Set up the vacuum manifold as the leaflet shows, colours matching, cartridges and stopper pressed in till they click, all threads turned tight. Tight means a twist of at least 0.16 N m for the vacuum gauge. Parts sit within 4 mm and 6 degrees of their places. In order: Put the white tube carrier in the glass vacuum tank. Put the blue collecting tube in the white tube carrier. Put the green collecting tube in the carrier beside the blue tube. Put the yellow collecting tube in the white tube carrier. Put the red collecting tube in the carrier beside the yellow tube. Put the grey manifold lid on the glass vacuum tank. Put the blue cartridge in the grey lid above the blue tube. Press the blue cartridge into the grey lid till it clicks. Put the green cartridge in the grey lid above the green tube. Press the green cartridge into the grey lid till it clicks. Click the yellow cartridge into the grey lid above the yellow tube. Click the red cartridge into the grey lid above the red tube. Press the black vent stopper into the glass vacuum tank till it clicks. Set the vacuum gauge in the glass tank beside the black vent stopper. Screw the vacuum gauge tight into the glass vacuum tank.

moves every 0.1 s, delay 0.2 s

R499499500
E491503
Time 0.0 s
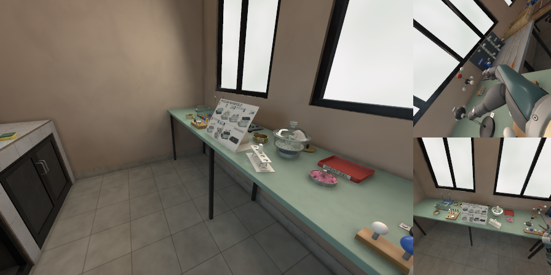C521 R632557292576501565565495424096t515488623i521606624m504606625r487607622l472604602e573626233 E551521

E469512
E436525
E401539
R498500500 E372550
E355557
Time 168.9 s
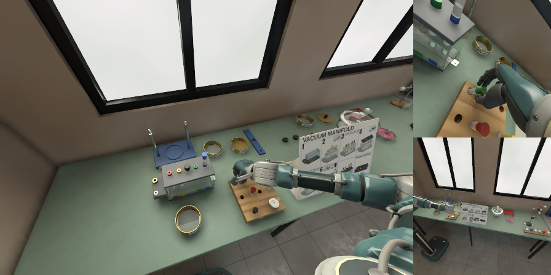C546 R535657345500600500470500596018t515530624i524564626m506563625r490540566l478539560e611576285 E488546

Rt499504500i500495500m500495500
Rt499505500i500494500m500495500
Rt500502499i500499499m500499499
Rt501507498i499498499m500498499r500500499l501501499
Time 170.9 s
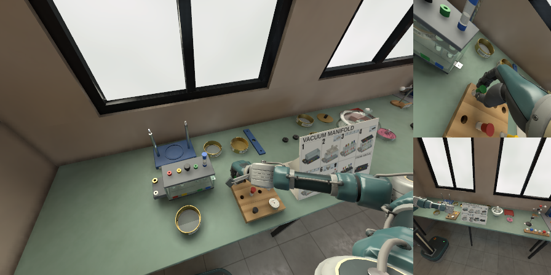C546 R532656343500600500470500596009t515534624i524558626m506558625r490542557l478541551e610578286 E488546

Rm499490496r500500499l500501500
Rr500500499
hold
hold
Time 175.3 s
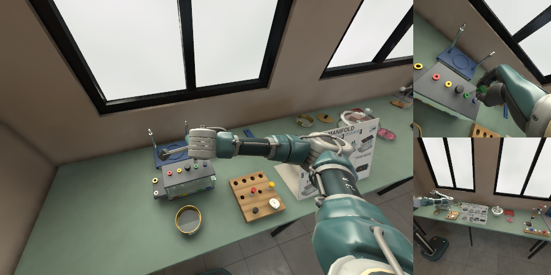C546 R487618348505599509469493595007t515536624i523558625m505557625r490543556l478542551e576580318 E488546

R499511499e503503498
R499509499e502501499
R499508499
R500508498
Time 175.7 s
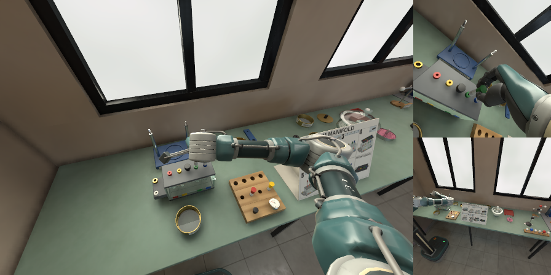C546 R487622348505599509469493595007t515536624i523558625m505557625r490543556l478542551e576581318 E488546

R500508498
R500507499499500500500
hold
hold
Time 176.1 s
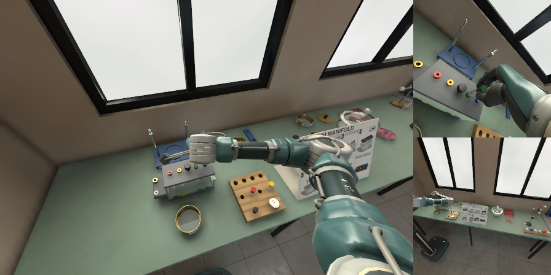C546 R487623349504599510469492595006t514536624i523558625m505557625r490543556l478542551e576582318 E488546

R500510498
R501513497
R501513497
hold
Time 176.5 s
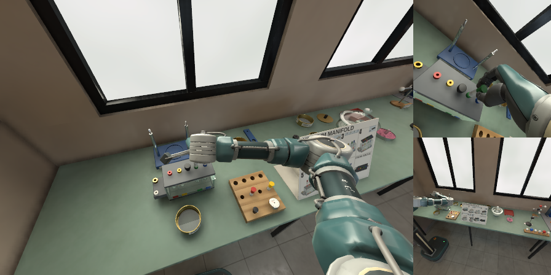C546 R487623349504599510469492595006t514536624i523558625m505558625r490543556l478542551e576582318 E488546

hold
R500506498
R499502498500500500500t503516494i499492497m500492496
R499501499t501505498i500497499m500497499
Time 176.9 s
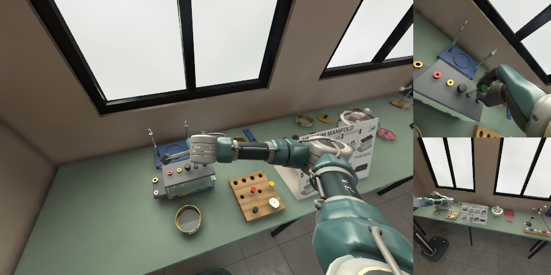C546 R487623349504599510469492595006t514536624i523558625m505558625r490543556l478542551e576582318 E488546

R499500498t500499500i500501500m500501500
Ri499501500m500501500
Rt500499500i499502500m500502500
Rt500498500i500502500m500502500
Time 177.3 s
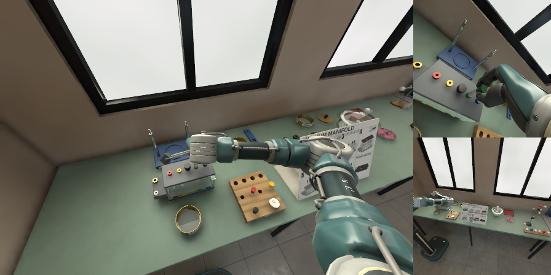C546 R487623348504599510470492595010t514534624i524559626m505559625r490543556l478542551e577582317 E488546

Rt500494500i500506500m500506500r500499501l500499501
Rt501489500i500511499m501511499r500498504l500500503
Rt501491500i500509500m501509500r500499503l500499504
R500499499t501495500i500505500m501505500r500499507l501498506
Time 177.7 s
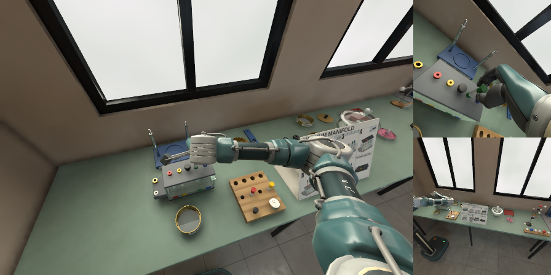C546 R487623348504599510469492595021t514529624i523565625m505565625r490542558l478541552e577582317 E488546

R500493499r500499505
R500486500r500499505l501499502
R500480500r500500502l500500502
R500479499500500500500t500501500i500499500m500499500r500500502l501500502
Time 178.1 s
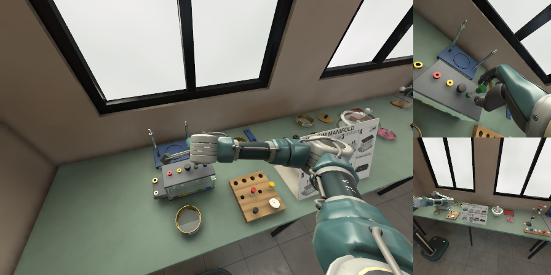C546 R487621348504599510469492595031t515524624i524570625m506570625r490540564l478539558e577581317 E488546

R499485499t500504500i500495500m500495500
hold
Ri500495500m500495500
Rt500503500i500495500m500495500
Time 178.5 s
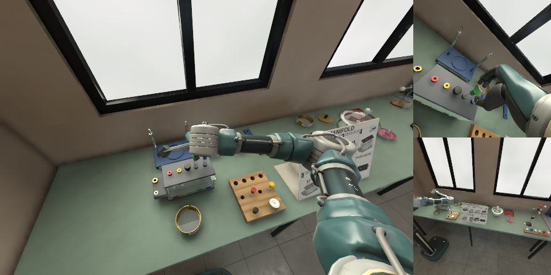C546 R487615348504599510469492595025t515527624i524567625m506567625r490540566l479539560e577579318 E488546

Ri500495500m500495500
R499500498t500503500i500495500m500495500
Rt500503500i500495500m500495500
Rt500503500i500495500m500495500
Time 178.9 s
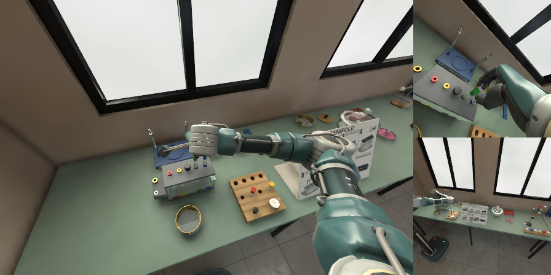C546 R487615348504599510469492595016t515529624i524561625m506561625r490540566l479539560e577579318 E488546

Rt500503500i500495500m500495500
Rt500504500i500495500m500495500
Rt500504500i500495500m500495500
Rt500504500i500495500m500495500
